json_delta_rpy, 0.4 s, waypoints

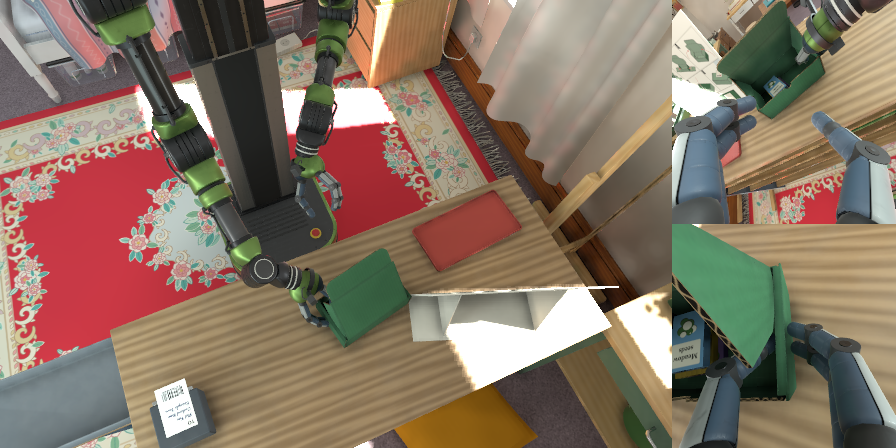R 657 -24 910, 66 24 -71, 21 -97 -14, 9, tips 0 -13 146, 12 12 147, -12 14 147. L 416 66 1040, 88 0 -47, -30 -77 -57, 59, tips 0 39 145, 12 -37 147, -12 -38 147. Base. Camera 961 -149 2198, -38 18 -91, 40 92 1

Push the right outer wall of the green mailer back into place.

{"right": {"position": {"x": 0.6, "y": -0.3, "z": -0.3}, "rotation": {"roll": 0.1, "pitch": 0.5, "yaw": 0.1}, "grip": 0.00, "thumb": {"thumb_x": 0.0, "thumb_y": 13.0, "thumb_z": -6.4}, "index": {"index_x": 0.0, "index_y": -9.1, "index_z": -3.8}, "middle": {"middle_x": 0.0, "middle_y": -8.7, "middle_z": -3.7}}, "left": {"thumb": {"thumb_x": 0.0, "thumb_y": 0.3, "thumb_z": 0.0}, "index": {"index_x": 0.0, "index_y": 0.1, "index_z": 0.0}, "middle": {"middle_x": 0.0, "middle_y": 0.2, "middle_z": 0.0}}, "base": {"forward": 0.2, "left": 0.1, "turn_left": 0.0}}
